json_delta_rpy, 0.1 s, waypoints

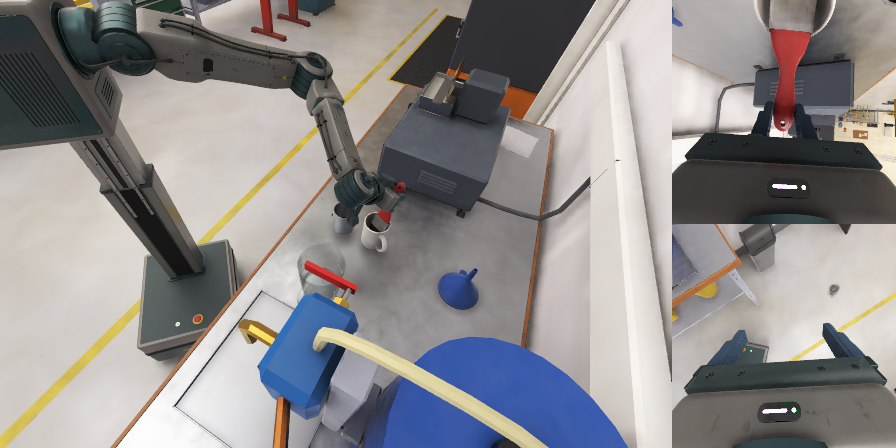R 437 -381 1399, 49 11 -87, 29 -96 4, 110. L 355 805 1115, -31 77 -56, -93 -37 1, 30. Camera 853 444 1719, -57 22 -79, 29 96 6

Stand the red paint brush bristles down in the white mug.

{"right": {"position": {"x": -0.1, "y": -0.6, "z": -0.2}}, "left": {"position": {"x": -0.1, "y": 0.5, "z": 0.0}, "rotation": {"roll": 0.3, "pitch": 0.0, "yaw": 0.0}, "grip": 0.00}}
